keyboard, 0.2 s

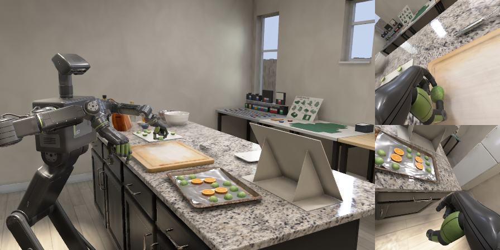R -263 363 1211, 0 100 0, 97 0 -24, 30, tips 15 15 125, 15 78 125, 7 44 74, -9 41 66, -21 39 60. L -172 475 2042, 0 100 1, -73 0 -69, 19, tips 17 -22 107, 17 -69 108, 7 -44 67, -10 -41 59, -22 -40 54. Base. Camera 534, 0 18 98, 100 0 0

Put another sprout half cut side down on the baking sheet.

R> x1 L> d24 s51 e7 x3
